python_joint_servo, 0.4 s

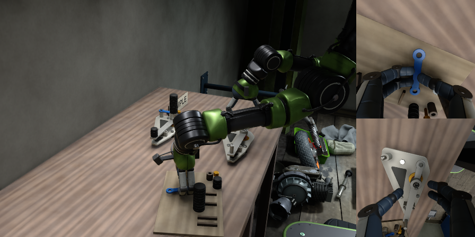R joints -37 2 103 -12 -68 -148, 454 59 87, -5 14 -99, -99 -16 3, 49, tips 0 -34 145, 12 32 146, -12 33 146. L joints 29 27 57 40 -87 84, 586 421 17, 0 0 -100, 45 -89 0, 5, tips 0 12 129, 12 -10 130, -12 -10 130. Torso joints 690. Base. Camera 396 1188 596, 24 -88 -41, -97 -26 0
right.servo_j([-0.648, 0.038, 1.796, -0.209, -1.181, -2.592])
right.gripper.move(0.049)
right.move_thumb(0.000, -0.034, 0.145)
right.move_index(0.012, 0.032, 0.146)
right.move_middle(-0.012, 0.033, 0.146)
left.servo_j([0.508, 0.468, 1.002, 0.699, -1.521, 1.472])
left.gripper.move(0.005)
left.move_thumb(0.000, 0.012, 0.129)
left.move_index(0.012, -0.010, 0.130)
left.move_middle(-0.012, -0.010, 0.130)
torso.move(0.690)
base.move(0.000, 0.000, 0.000)

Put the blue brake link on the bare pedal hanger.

right.servo_j([-0.672, 0.046, 1.825, -0.521, -1.384, -2.049])
right.gripper.move(0.050)
right.move_index(0.012, 0.033, 0.147)
left.servo_j([0.506, 0.445, 1.274, 0.706, -1.710, 1.634])
left.gripper.move(0.000)
left.move_thumb(0.000, 0.005, 0.125)
left.move_index(0.012, -0.005, 0.128)
left.move_middle(-0.012, -0.005, 0.128)
